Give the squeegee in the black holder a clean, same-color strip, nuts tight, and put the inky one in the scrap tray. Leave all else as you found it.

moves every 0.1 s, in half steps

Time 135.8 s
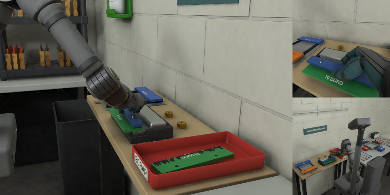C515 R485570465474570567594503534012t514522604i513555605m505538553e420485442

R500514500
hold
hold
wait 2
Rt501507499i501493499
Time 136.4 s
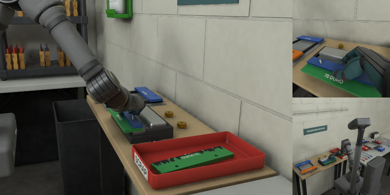C515 R485572465474570567594503534012t514522604i513555605m505538553e421485442

Rt499500500i500499500
R501496498t500499500i500501500
R501494498t500499500i500501500
R500480500498500499500t500498500i500502500
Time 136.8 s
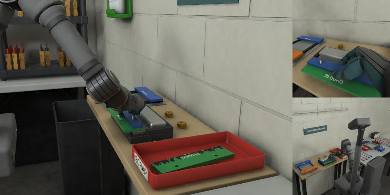C515 R485571465474570567594503534015t513520605i513557605m505538553e421485442

R503466503493500497500t500498500i500503500
R514454514480500492500t500494500i500506500m500499504
R528448526465500486500m500500505
R549460544457500483500i500504500m500500505
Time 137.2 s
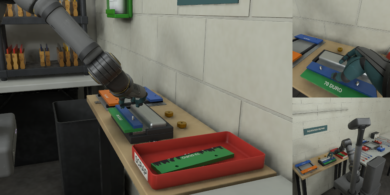C515 R488564467477579557594503534022t513515605i513563605m505537556e415481442

R565476558454500481500m500500505e480500544
R576492567454500481500m500499504
R579498571452500481500t499500500m500499504
R580502573452500481500
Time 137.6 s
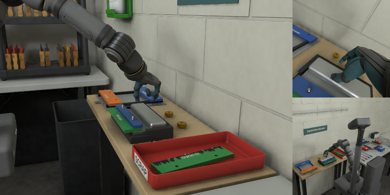C515 R500563477485593534594503533024t513514604i513564605m505536562e414483450

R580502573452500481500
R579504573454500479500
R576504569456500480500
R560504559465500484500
